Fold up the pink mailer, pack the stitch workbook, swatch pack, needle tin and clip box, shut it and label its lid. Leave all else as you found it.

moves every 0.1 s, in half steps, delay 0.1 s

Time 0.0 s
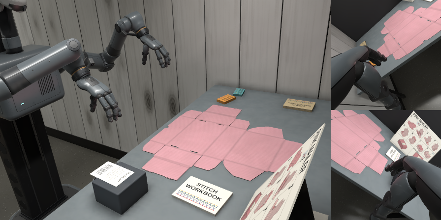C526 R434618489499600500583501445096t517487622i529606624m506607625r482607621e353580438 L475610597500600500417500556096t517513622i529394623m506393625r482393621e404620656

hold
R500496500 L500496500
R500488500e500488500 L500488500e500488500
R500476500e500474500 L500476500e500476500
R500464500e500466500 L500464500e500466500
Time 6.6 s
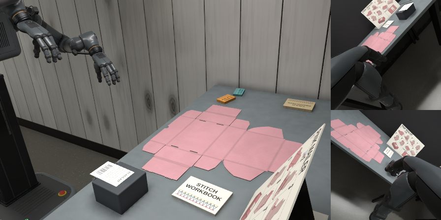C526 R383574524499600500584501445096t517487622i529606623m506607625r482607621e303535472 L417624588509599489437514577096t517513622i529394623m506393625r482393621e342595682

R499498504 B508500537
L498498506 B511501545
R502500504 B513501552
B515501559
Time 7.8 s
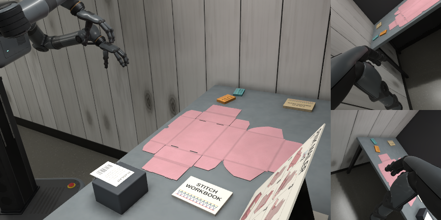C526 R422574586499600500600501499096t517487622i529606623m506607625r482607621e385535502 L416624659513599496406514531096t517513622i529394623m506393625r482393621e301594698

B518502575
B517501570
B517501565
B515501559
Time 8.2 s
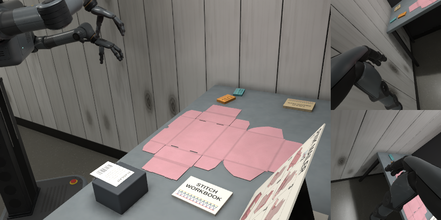C526 R427574615499600499598501521096t517487622i529606623m506607625r482607621e410535524 L405624685514599499401514509096t517513622i529394623m506393625r482393621e285594697

B513501553
B511501544
L500498497 B509501536
B506501526
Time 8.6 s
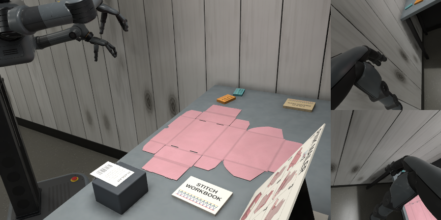C526 R427574636499600499593501536096t517487622i529606623m506607625r482607621e423535541 L395624701514599501401514494096t517513622i529394623m506393625r482393621e275594695

B504501517
R501498496 L502498497 B502501508
B503501498
R500500497 B507500489
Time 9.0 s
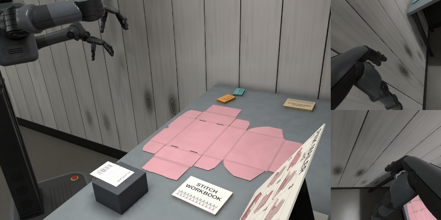C526 R426574641499600499592501540096t517487622i529606623m506607625r482607621e425535545 L391624705514599502402514490096t517513622i529394623m506393625r482393621e273594694

B513500478
R506502499 L504502501 B520500467
L507502500499502502500 B526499457
L506502499 B531499448
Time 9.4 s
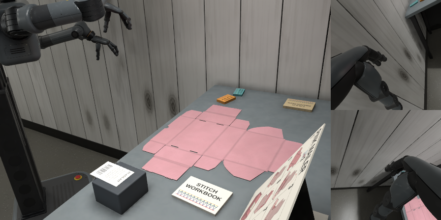C526 R433573637500600499594500535096t517487622i529606623m506607625r482607621e428535541 L402624703515599501401515495096t517513622i529394623m506393625r482393621e283595698

R504502498 B536498440
B540498434
R502500497 L502500497 B544497428
B548496423
